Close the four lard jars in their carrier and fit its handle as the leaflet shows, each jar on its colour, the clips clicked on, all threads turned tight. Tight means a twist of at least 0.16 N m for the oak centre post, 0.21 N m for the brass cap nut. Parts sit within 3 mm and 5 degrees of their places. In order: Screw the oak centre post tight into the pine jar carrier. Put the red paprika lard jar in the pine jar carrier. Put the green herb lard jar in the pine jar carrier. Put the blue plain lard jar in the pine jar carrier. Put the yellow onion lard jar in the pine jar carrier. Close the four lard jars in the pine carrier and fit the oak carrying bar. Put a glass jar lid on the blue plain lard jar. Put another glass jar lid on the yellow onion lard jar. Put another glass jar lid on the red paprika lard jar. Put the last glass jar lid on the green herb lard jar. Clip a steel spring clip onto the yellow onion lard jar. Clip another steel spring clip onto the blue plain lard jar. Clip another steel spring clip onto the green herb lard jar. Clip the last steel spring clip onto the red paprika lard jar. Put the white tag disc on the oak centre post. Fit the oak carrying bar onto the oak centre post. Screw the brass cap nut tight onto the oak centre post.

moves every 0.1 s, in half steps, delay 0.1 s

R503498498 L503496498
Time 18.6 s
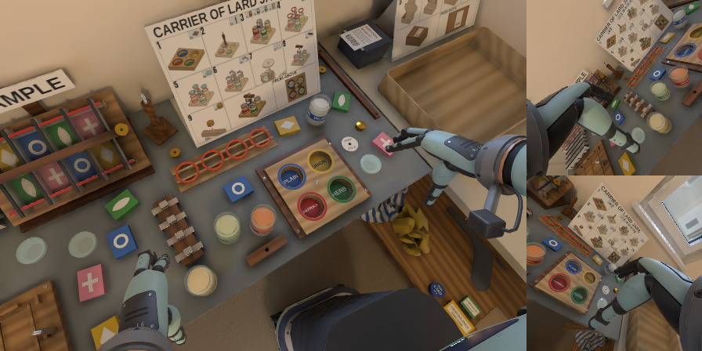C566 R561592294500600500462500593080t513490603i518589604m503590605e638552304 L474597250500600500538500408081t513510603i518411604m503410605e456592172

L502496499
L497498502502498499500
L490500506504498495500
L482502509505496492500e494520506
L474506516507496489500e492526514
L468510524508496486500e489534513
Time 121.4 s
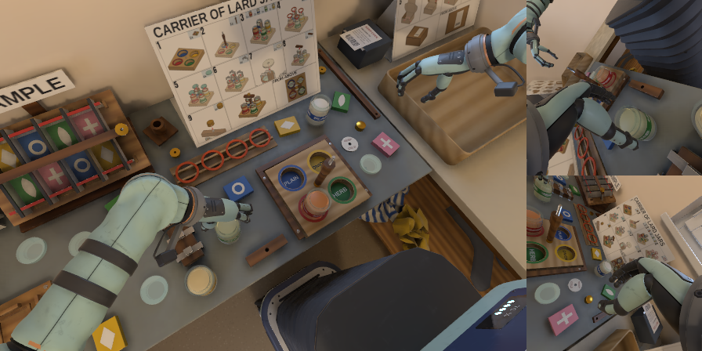C566 R587611351501600499409502542036t513515604i518564605m503564606e675557315 L487639285501600500404501473076t513505605i518417606m504416606e445579213

hold
hold
hold
L499506498
L499512498501498502500
L499514498
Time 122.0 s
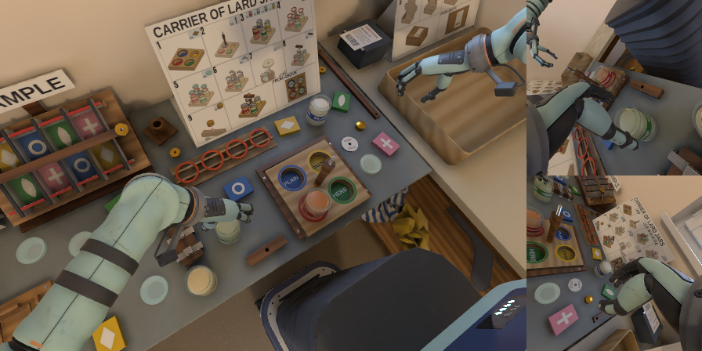C566 R587611351501600499409502542036t513515604i518564605m503564606e675557315 L487639285500600500404500473076t513505605i518417606m504416606e445579214

L501516497
L501526497
L499534498
L499530498
L501522497
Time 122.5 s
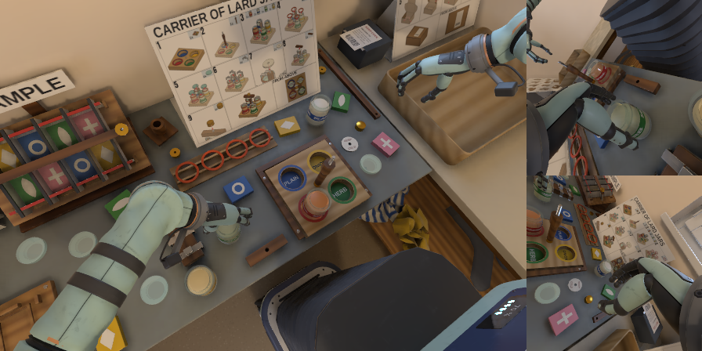C566 R587611351501600499409502542036t513515604i518564605m503564606e675557315 L486646285500600500404500472076t513505605i518417606m504416606e446583214

L501510497
hold
hold
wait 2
Lt500495500i500505500m500505500
Lt500489500i500510500m500510500
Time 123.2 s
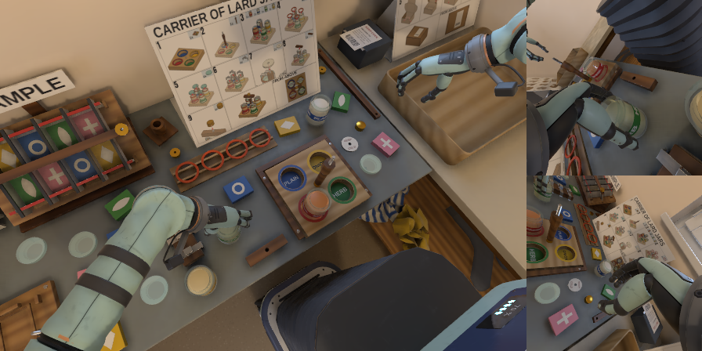C566 R587611351501600499409502542036t513515604i518564605m503564606e675557315 L486650285500600500404500472076t513505605i518417606m504416606e447585214

Lt500489500i500510500m500511500
Li500505500m500506500
Lt500489500i499506500m500504500
Lt502473496i499518498m500509498
Lt503458488i499528494m500515497
Lt504456485i499530493m500516496
L502488499i499530492m501518496e497488507
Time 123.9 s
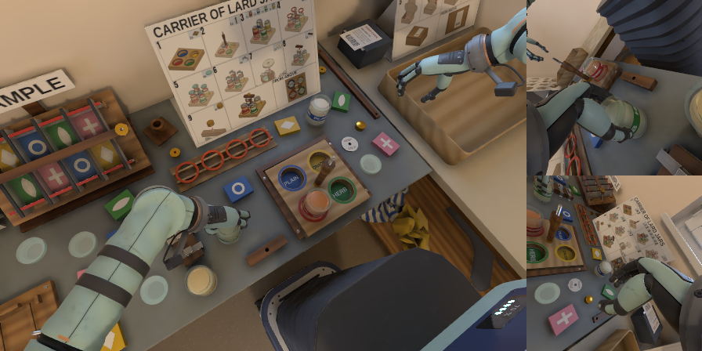C566 R587611351501600499409502542036t513515604i518564605m503564606e675557315 L486650285500600500404500472050t513491605i518429606m503428605e447585214

L502468499t503463489i499526494m501515497
L504442500t501471493i500521497m501512498
L511420503498498501500t500478496i500515498m501509499
L526408508498494501500t500486498i500510499m500506499
L544410515500492500500t500489499i499507500m500505500
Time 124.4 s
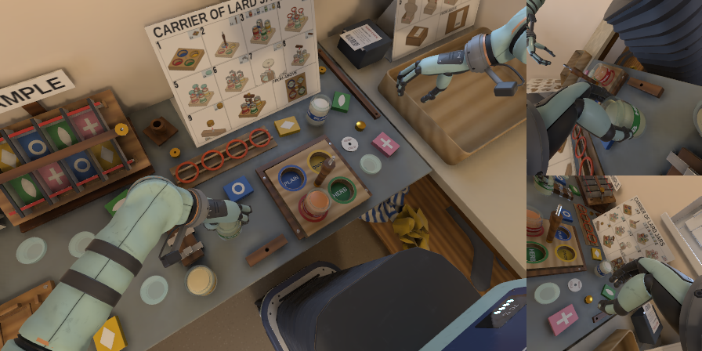C566 R587611351501600499409502542036t513515604i518564605m503564606e676557315 L488639286499600500404499472050t513492605i518430605m503429605e445578214

L560420522499490498500t500492500i499505500m500504500
L575432527499488498500t500493500i499504500m500503500
L583444529501486497500t501492500
L586452529502484499500t501484498i500509499m500505499
L589454530500484500500t502473496i499516498m501509498
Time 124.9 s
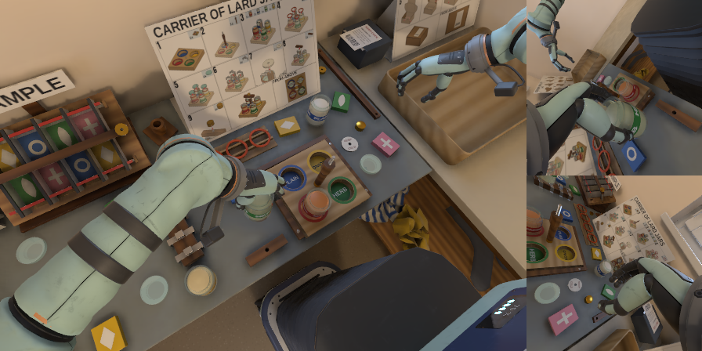C566 R587611351501600499409502542036t513515604i518564605m503564606e675557315 L505619292499600499408499461052t512494605i518429606m503429606e445569224

L590454532501484497500t502466492i499521496m501512497
L589456530501484497500t502470494i499519497m501511498
L589456530502484499500t502474496i499516498m500509499
L590456532502484499500t501479497i499513499m500508499
L590458532502484499500t501484498i499509499m500506499
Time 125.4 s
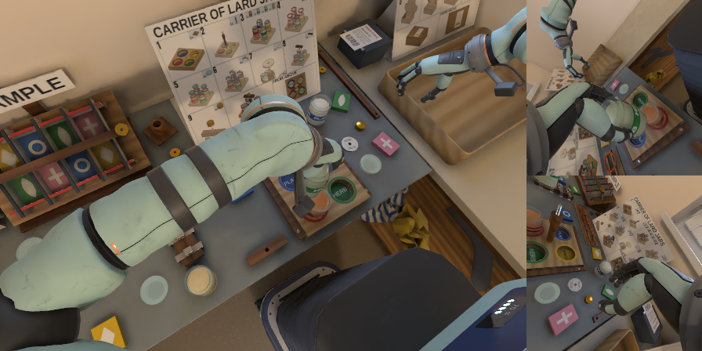C566 R587611351501600499409502542036t513515604i518564605m503564606e675557315 L530607302499600499415499447050t513492605i518430605m503429605e454562244

L589472530500484500500t501488499i500507499m501505499
L590494532502484499500t500491500i500505500m501504500
L575528527502486499500t500493500i500504500m501503500
L550562516502490499500t500490499i499505500
L526574508502494499500t501483498i499511499m500507499
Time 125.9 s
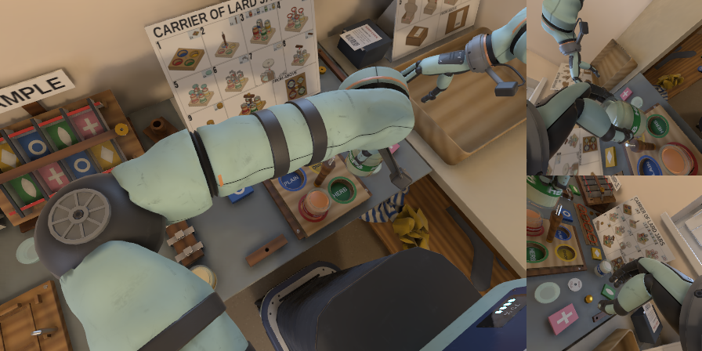C566 R588611352501600499409502542036t513515604i518564605m503564606e675557315 L554605311499600498424498435052t513493605i518429605m503428606e471557263

L508566502t501473495i499517498m500510498
L499556498t502470494i499520497m500512497
L498550497t501473495i499518498m501511498
L500548496t501477496i499515498m501509498
L501546497t501482498i500511499m501507499
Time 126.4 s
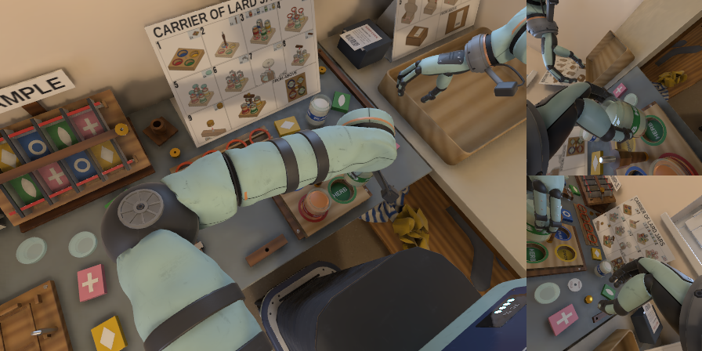C566 R587611351501600499409502542036t513515604i518564605m503564606e675557315 L557623312500600499426499433050t513492605i518430605m503429605e474570266

L499546498t500487499i500508500m501505499
L498546497t500490499i499506499m501504499
L500542496t500493500i499504500m500503500
L499536498t501491500i499506500m500504500
L499524498t501484499i499509500m500506499
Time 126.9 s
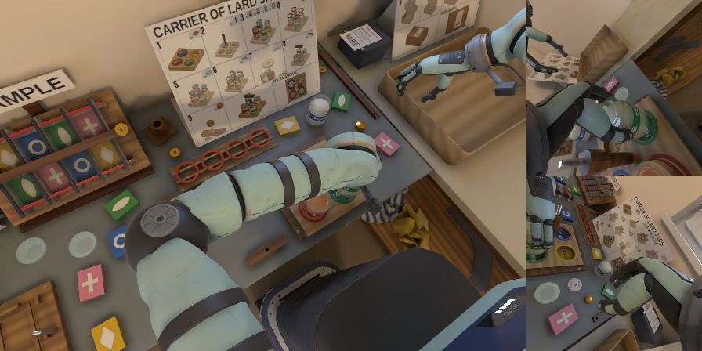C566 R587611351501600499409502542036t513515604i518564605m503564606e675557315 L558637312500600499425499433052t512493604i518429605m504428605e476580264

Lt502476496i499515498m500509498
Lt502469494i499520497m501512498
hold
Lt502473495i499517498m501510498
Lt501476496i499515498m500509498
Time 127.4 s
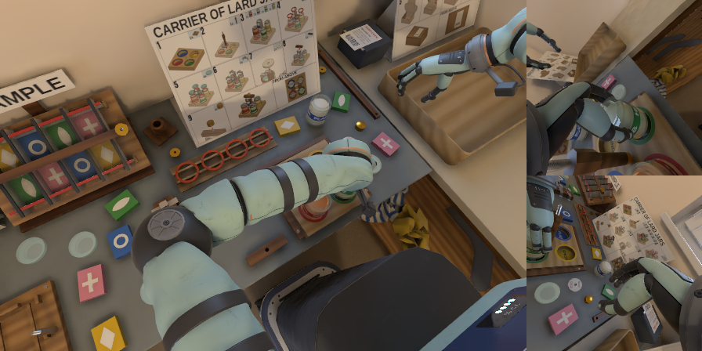C566 R587611351501600499409502542036t513515604i518564605m503564606e675557315 L557641313500600499425499433050t513492605i518430605m503429605e476583264

Lt501482498i500511499m500507499
L500496496t500487499i500508499m501505499
L500494496t500490499i500506499m501504499
Lt500491499i499505499
Lt500486499i499508500m500506499
Lt501479497i499512499m500508499
L499498498t501478497i499513499
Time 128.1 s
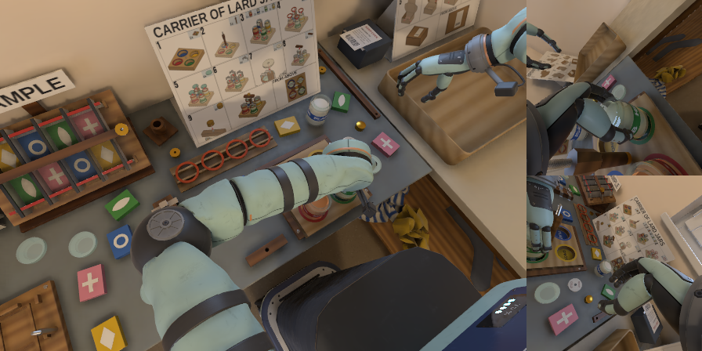C566 R587611351501600499409502542036t513515604i518564605m503564606e675557315 L557641312500600499425499433051t512493604i518429605m503429605e476582264

L499502498503500501500i499513499
L501506497506500501500t501480498
L500514496504500502500t501482498i499511499
L500522496504500502500t501483498m501507499
L498522497t501484498i500510499
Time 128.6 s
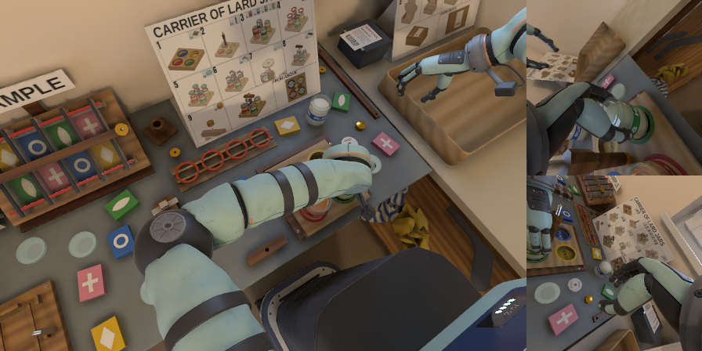C566 R587611351501600499409502542036t513515604i518564605m503564606e675557315 L557643312498600501425500433051t512492605i518430605m503429605e477585263

L498518497m501506499
L501510497i499509499
L501500497t501485499
hold
hold
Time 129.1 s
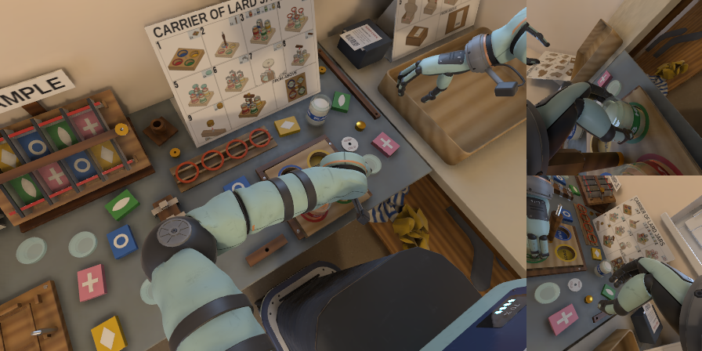C566 R587611351501600499409502542036t513515604i518564605m503564606e675557315 L557648312498600502425500433051t513493604i518430605m504429605e477588262

L499498498t500492500i500504500m500503500
Lt500499500i501500500m500500501
L499496498t500501500i500499500m500499500
Lt500501500i500498500m500498500
Lt500502500i499498500m500498499
Lt500502500i500497500m500497500
Lt500507500i500493500m500493500
Lt500506500m500494500
Lt500504500
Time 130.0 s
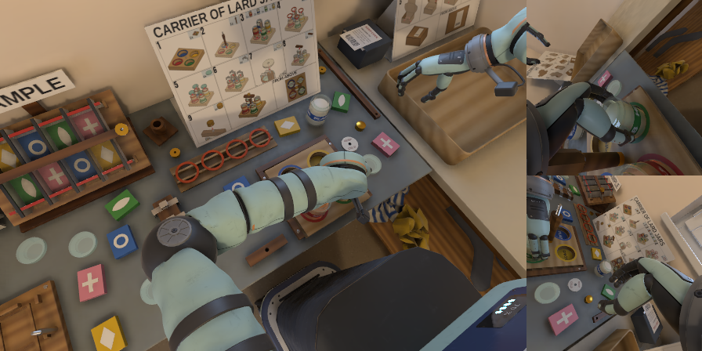C566 R587611351501600499409502542036t513515604i518564605m503564606e675557315 L557648313498600502425500433061t513498605i518425605m503424606e477588262

Lm500499500
Lt500499500
Lt500499500
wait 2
R482506504500504500500t500494501i500506501m500506500 L500478496
R462516514500510500500t500488501i500511501m500511500 L498454497
R441526527500514500500t500484500i500516500m500516500 L496430498
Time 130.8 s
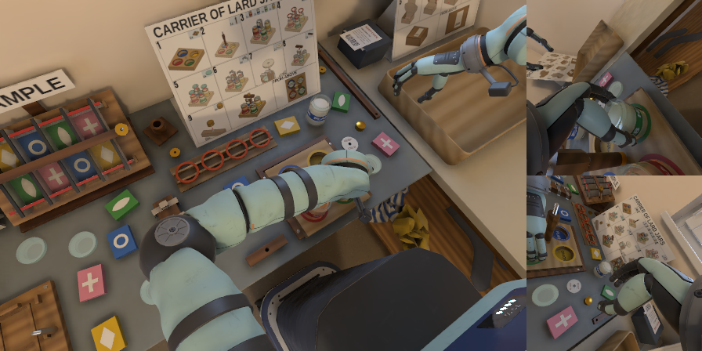C566 R585613353501600499410502544042t513512605i518567606m503567606e674560317 L557644312498600503425500433068t513501604i518421605m503420605e477587263

R425534534502518499500t500485500i500514500m500515500 L493410497
R414540536503520501500 L482402490500496500500
R411542538503520501500 L466404483500492500500
R410542537503522501500 L445418475497488499500
R411542535503522501500 L426436468497484499500
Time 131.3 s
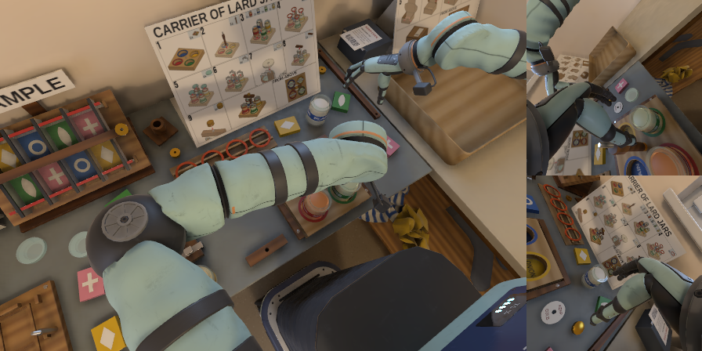C566 R563624363501600498419502559076t513495605i518584606m503584606e655578329 L552621310498600503428501430068t513501604i518421605m503420605e471570263

R419544533503520501500 L414456463499482498500
R432548530503516501500 L406472461499480498500
R458544519503510501500 L403482461497478499500
R484536505 L403488461498478501500
R499520498 L403488461498478501500
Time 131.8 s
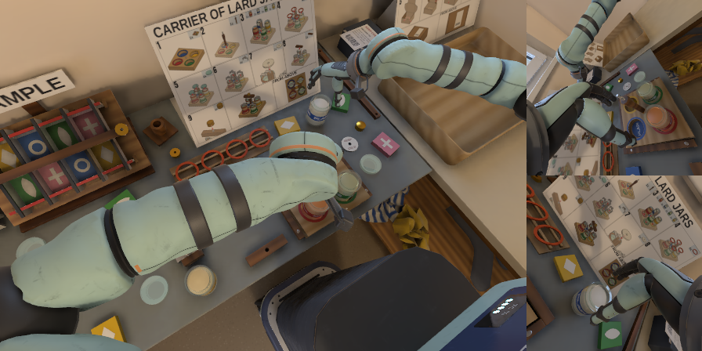C566 R546637371501600498428503570076t513495605i518583606m503584606e633590333 L527612301499600502443501418068t513501604i518421605m503420605e454560244

L403488461497478499500
L402490462499478498500
L400490460500478500500
R499498498 L400490460498478501500
L402488462497478499500
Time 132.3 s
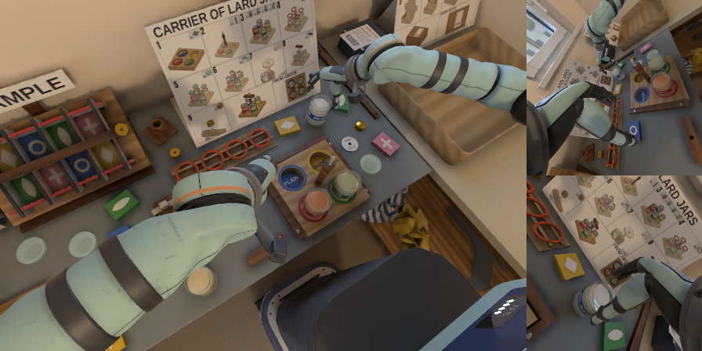C566 R546639371501600499428502570076t513495605i518583606m503584606e633591333 L500609290500600502461501408068t513501604i518421605m503420605e443555216

L403488464497478499500
L404488462498478501500
L404488462498478501500
L404490462498478501500
L413498464498480501500
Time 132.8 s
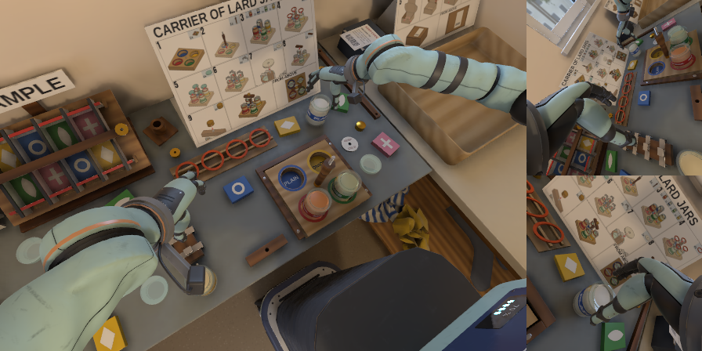C566 R546639371501600499428502570076t513495605i518583606m503584606e633591333 L472606280500600500481500402068t513501604i518421605m503420605e445547191

L423506470500482500500
L451518481
L482526490498496501500
L498518497
hold
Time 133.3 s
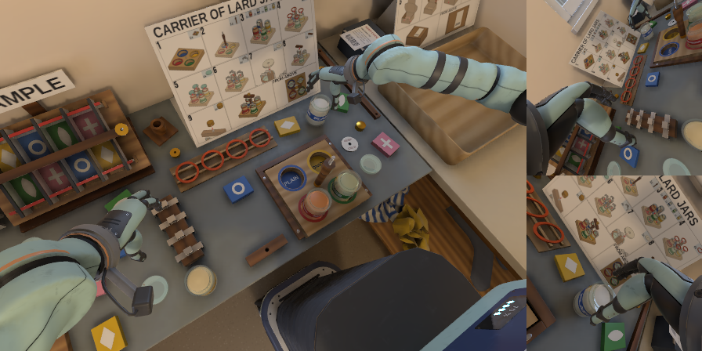C566 R545639371501600499428502570076t513495605i518583606m503584606e633591333 L458611274501600500492500400068t513501604i518421605m503420605e448545182

hold
hold
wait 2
R504498500 L503496501
L504496502
hold
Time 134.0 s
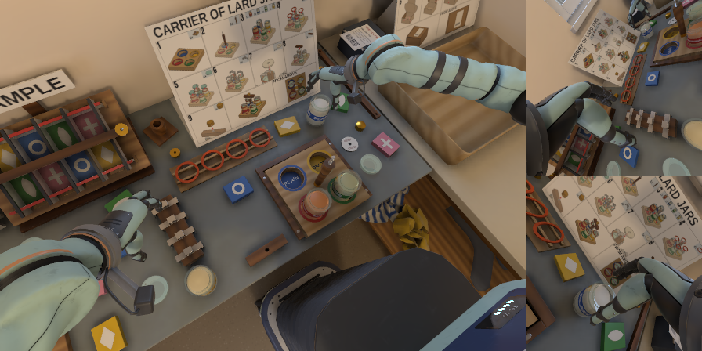C566 R546639371501600499428502570076t513495605i518583606m503584606e633591332 L458611275500600499492499400068t513501604i518421605m503420605e447545182

hold
hold
R503506498
R503516498503500501500
R503524498504500502500 L503498498
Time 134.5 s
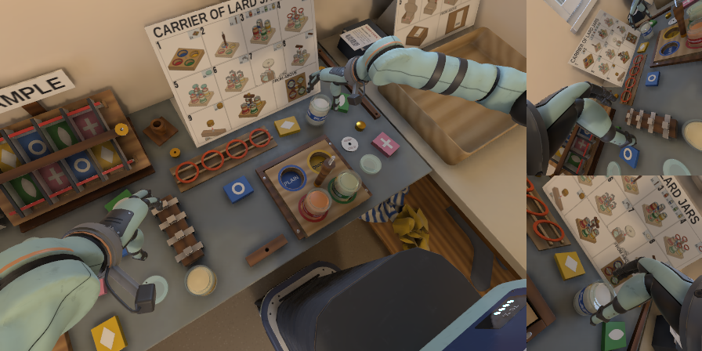C566 R546640371501600499428501570076t513495605i518583606m503584606e633592332 L458611275500600499492499400068t513501604i518421605m503420605e447545182

R504528500
R504532500
R502534499
R501520497
hold
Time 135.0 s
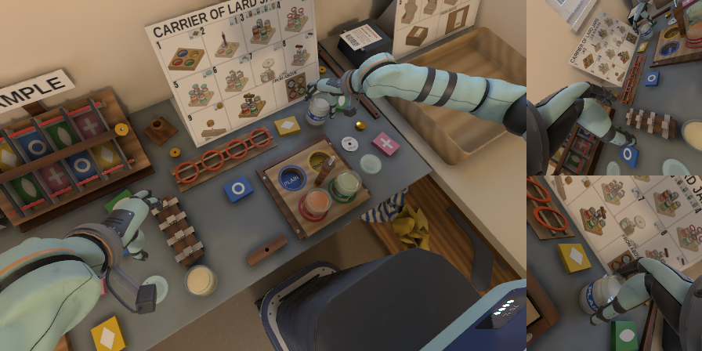C566 R546649371500600500428500570076t513495605i518583606m503584606e633596330 L458611275500600499492499400068t513501604i518421605m503420605e447545182

hold
hold
Rt500504500i500496500m500495500
Rt500510500i500490500m500490500
Rt500510499i500490499m500489499
Rt500509499i500491499m500490499
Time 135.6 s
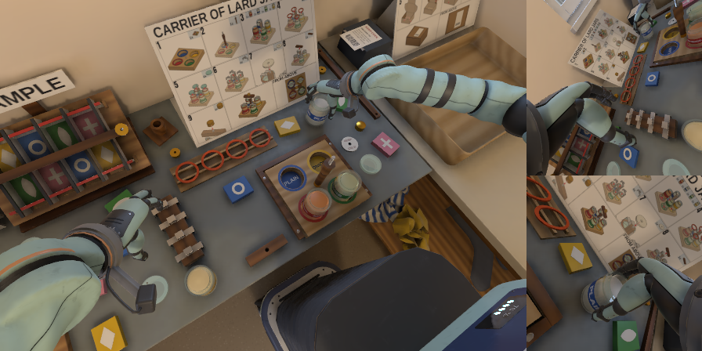C566 R546649371500600500428500570062t513502605i518576606m503577606e633597330 L458611275500600499492499400068t513501604i518421605m503420605e447545182

Rt500502500i500497500m500495500
Rt500501500i500499500m500500501
Rt501518499i499489500m500496500
Rt502536492i499477497m500489498
Rt504546484i499469493m500484496
Rt503541488i499472494m500486497
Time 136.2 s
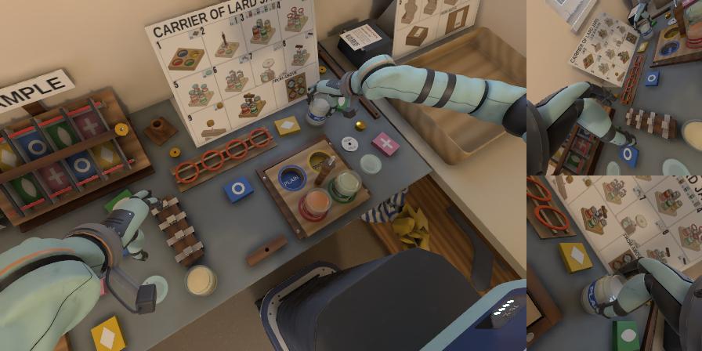C566 R546649371500600500428500570049t513509605i518571606m503571605e633597330 L458611275500600499492499400068t513501604i518421605m503420605e447545182

R500486500t503536490i499474495
R500466500t502528494i500479497m501489498
R495452480500506500500t501520497i500485499m501492499
R482448448500512500500t501514498i500489499m500494499
R470456424500518500500t501510499i499492499m500496499
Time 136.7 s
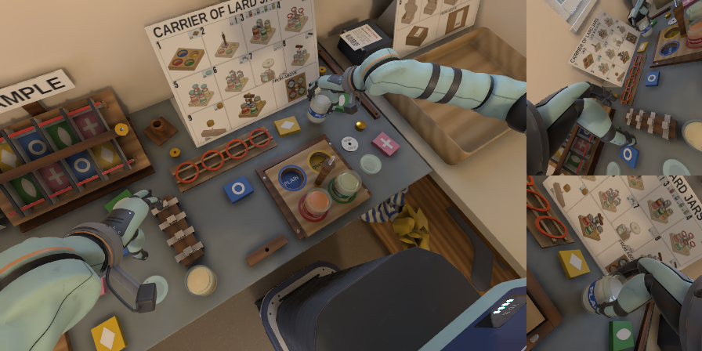C566 R545643368500600500431500572050t512508605i518571606m504571605e633595331 L458611275500600499492499400068t513501604i518421605m503420605e447545182

R462470408500522500500t501508499i500493499
R460480400500522500500t501507500i500495500m500497500
R459484399500522500500t500508500i500494500
R459484399500524500500t500514499i499491500m500496500
R459484399500524500500t501521498i499487499m500493499 L502496499
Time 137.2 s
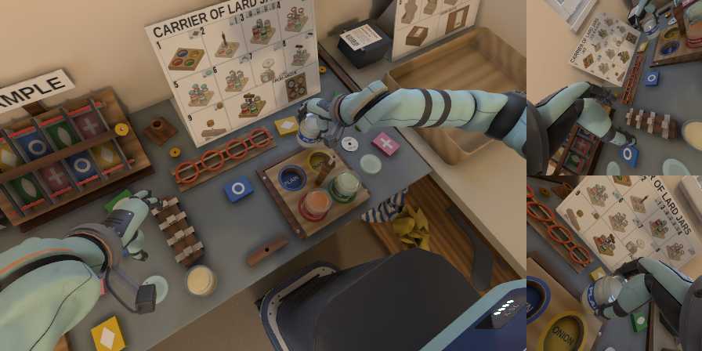C566 R534637343500600501447499585051t513507605i518571605m503571606e624600330 L458611275500600499492499400068t513501604i518421605m503420605e447545182

R461488402500522500500t502527495i499483498m500491498e420528476
R465500409500520500500t502526496
R474512431500514500500t502524496i500484498m500492498
R488524465499508498500t501521497i500486499m500493499
R497524488t501518498i500488499m500494499
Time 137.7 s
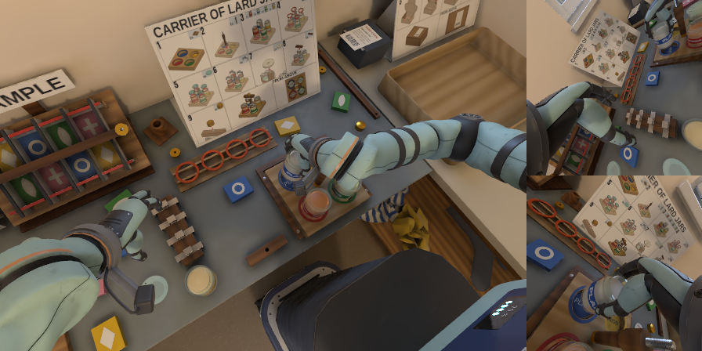C566 R525638320500600501462499593050t513508605i518571605m503570605e605608322 L458611275500600500492500400068t513501604i518421605m503420605e447546182

R503510498t501514498i500490499m500495499
Rt501512499i500492499m500496499
R502496499t501514499i500491499
hold
R503498498t501515499m500495500
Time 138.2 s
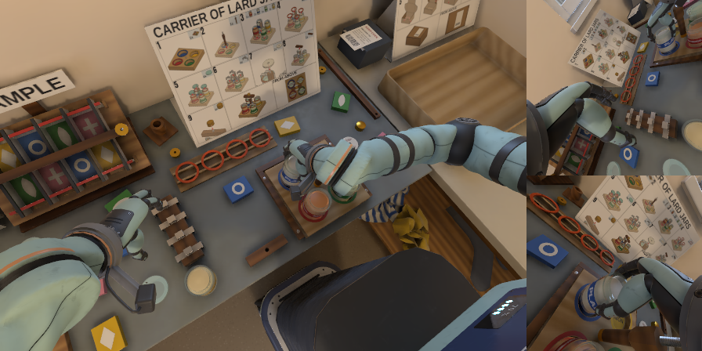C566 R525641320500600500463500593051t513507604i518571605m503570605e604610321 L458611275500600499492499400068t513501604i518421605m503420605e447546182

R506506499t501516498i499490499m500495499
R507514500502500499500t501517498i499489499m500494499
R504518500
R503518501t501516498i500490499m500495499
R503516498t501515499
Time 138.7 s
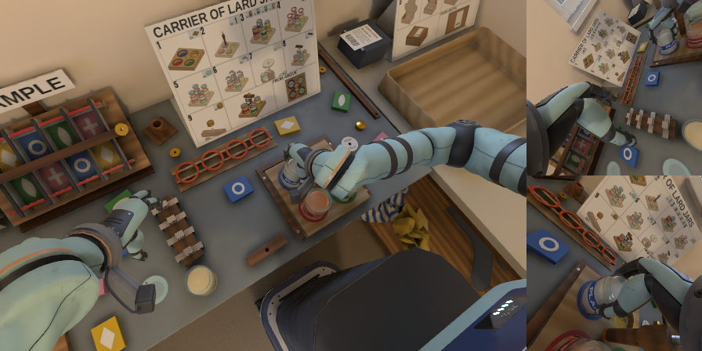C566 R525645320501600501463499593050t513507604i517571605m503570605e605611320 L458611275500600499492499400068t513501604i518421605m503420605e447546182

R503510498i500491500
Rt501514499
hold
Rt501517498i500489499
Rt501519498i500488499m500494499
R502498499t500510500i500494500m500497500
R502496499t500499500i500501500m500500501
Rm500501500
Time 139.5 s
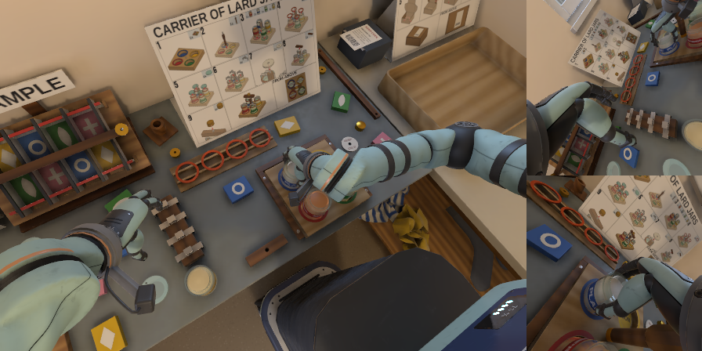C566 R525647320501600501463499593052t512507605i518571606m503571606e605611320 L458611275500600499492500400068t513501604i518421605m503420605e447546182

Rt500499500i500502500m500502500
Rt500498500i500502500m500502499
Rt500497500i500503500m500503500
Rt500493500i500506500m500507500
Rt500495500
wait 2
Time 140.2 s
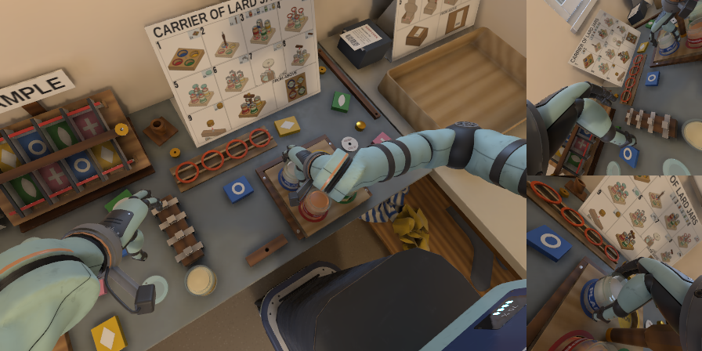C566 R525647320501600501463499593066t512499605i518579606m503579606e605611320 L458611275500600499492500400068t513501604i518421605m503420605e447546182

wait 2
R504476500e497490507 L507500496500506500500t500504500i500496500m500496500
R504452500 L511506491501516502500
R502428499 L513512487501524502500
R503408501 L517516482500532500500
R511398503500496500500e484470519 L519518481500536500500
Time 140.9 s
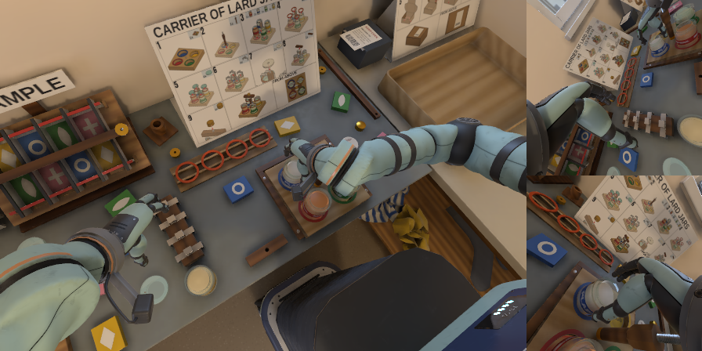C566 R525638320501600501463499593067t512499605i518579606m503579605e604609321 L460613273500600500481500402075t513505604i518417605m503417605e447546182

R522398510500492500500e500440542 L521520480500536500500
R544406522500486500500e535414561 L522520482500538500500
R566420532499478498500e569422556 L522520482500538500500
R582444539499472498500 L522518482498536501500
R593464544499468498500 L521520480498538501500
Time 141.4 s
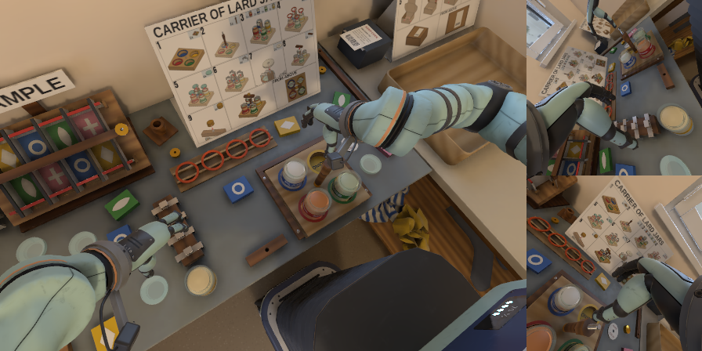C566 R534613325500600501453499588067t512499605i518579606m503579605e610594332 L464619268500600500448500415076t513505604i518417605m503416605e447548182

R596480546499468498500 L521520480500538500500e494510513
R598488548500468500500e620524471 L521520480500536500500
R598490548500466500500e617522461 L521520480500538500500
R598492548499466498500e608514455 L518520480500538500500
R598490548499466498500e595508451 L518518480498536501500
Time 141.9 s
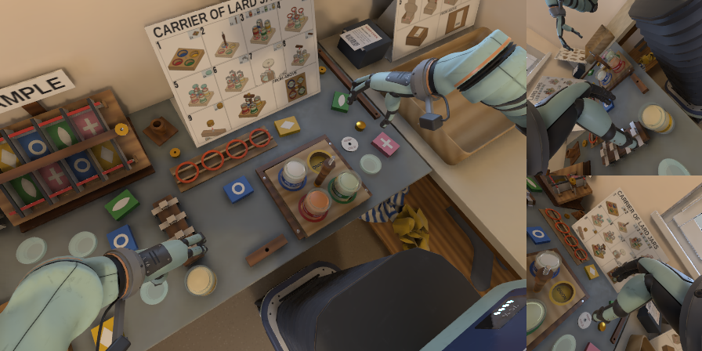C566 R560607337500600501428499569067t512499605i518579606m503579605e643597327 L470626263500600500421500439076t513505604i518417605m503416605e445552185

R595492547500468500500e578506452 L519520481498536501500
R591500545500470500500e562510455 L519528481500536500500
R579508541500472500500e543514462 L517532482500532500500
R550520524502482499500e520518471 L510536489500520500500
R521528508501492497500e503522482 L504534495498508501500
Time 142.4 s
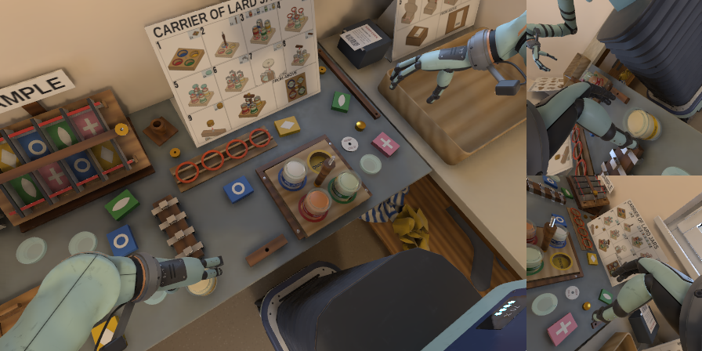C566 R585607350499600500410499544067t512499605i518579606m503579605e663600314 L475633258500600500405500469076t513505604i518417605m503416605e444557189

R506518501 L502520496
R501506497
hold
hold
L499506498503500501500
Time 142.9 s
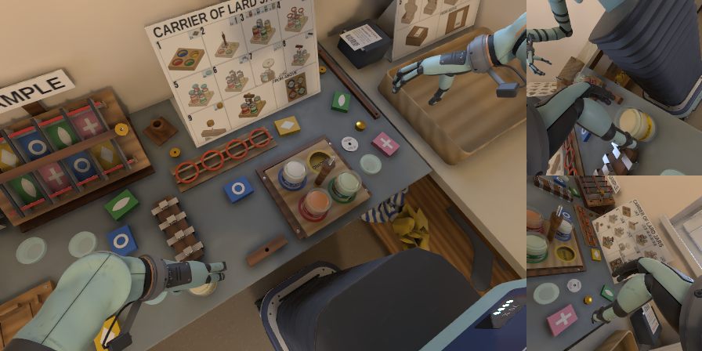C566 R588611351500600500409500541067t512499605i518579606m503579605e664603311 L475639257500600499404500473076t513505604i518417605m503416605e443560191

L496516498
L499526498
L499532498
L501534497
L501532497
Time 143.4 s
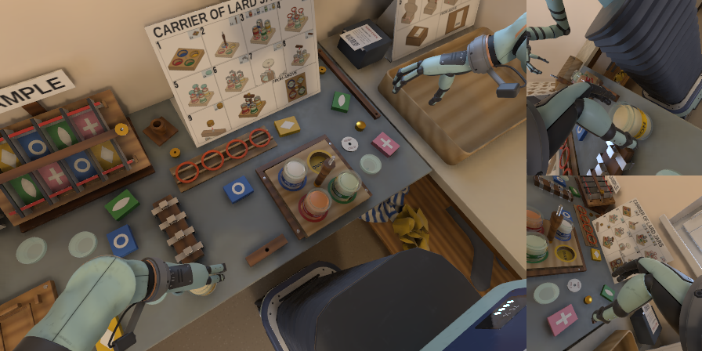C566 R588611351500600500409500541067t512499605i518579606m503579605e664603311 L474645257500600500404500473076t513505604i518417605m503416605e443564192

L502520499
hold
hold
hold
Lt500494500i500506500m500505500
Lt500489500i500512500m500511500
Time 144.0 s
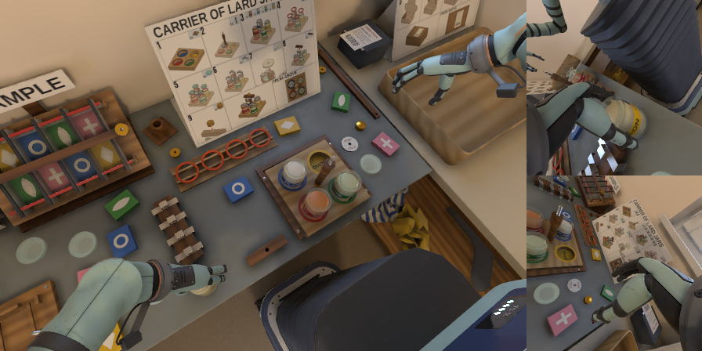C566 R588611351500600500409500541067t512499605i518579606m503579605e664603311 L474650257500600500404500473076t513505604i518417605m503416605e443567193

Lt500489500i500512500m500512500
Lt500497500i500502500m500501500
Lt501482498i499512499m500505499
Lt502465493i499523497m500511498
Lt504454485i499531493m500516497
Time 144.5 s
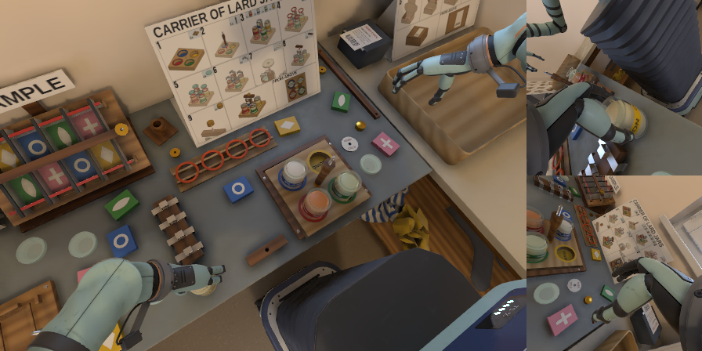C566 R588611351500600500409500541067t512499605i518579606m503579605e664603311 L474649257500600500404500473054t513494605i518428605m503426605e443567193

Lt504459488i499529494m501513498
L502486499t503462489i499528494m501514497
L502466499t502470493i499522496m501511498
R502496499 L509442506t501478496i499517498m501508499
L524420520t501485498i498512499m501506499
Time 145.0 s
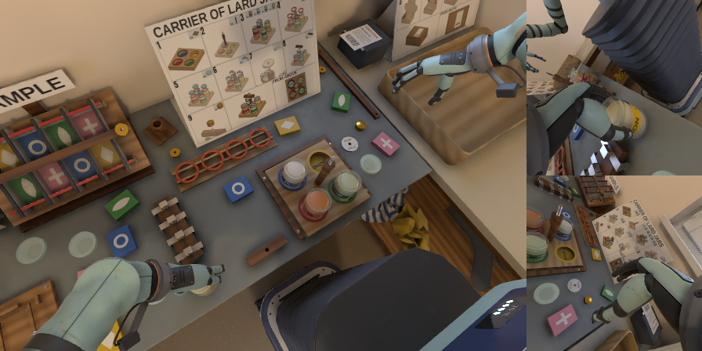C566 R588611351500600500409500541067t512499605i518579606m503579605e664603311 L474646257500600500404500473049t512491605i519429605m502428605e443565192

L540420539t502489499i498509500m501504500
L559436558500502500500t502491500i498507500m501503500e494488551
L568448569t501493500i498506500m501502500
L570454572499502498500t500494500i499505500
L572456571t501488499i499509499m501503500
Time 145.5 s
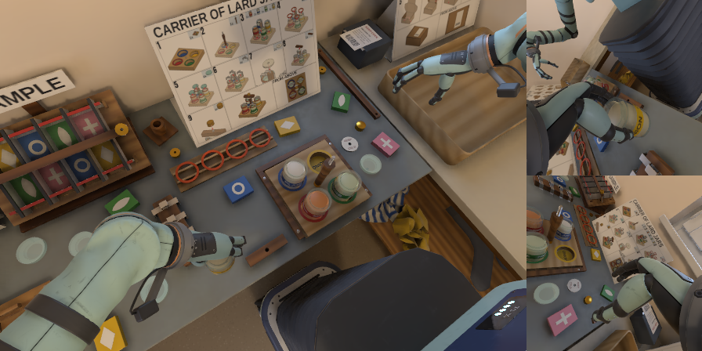C566 R588611351500600500409500541067t512499605i518579606m503579605e664603311 L487629270499600500404499474051t513493605i518429606m503429605e442560202

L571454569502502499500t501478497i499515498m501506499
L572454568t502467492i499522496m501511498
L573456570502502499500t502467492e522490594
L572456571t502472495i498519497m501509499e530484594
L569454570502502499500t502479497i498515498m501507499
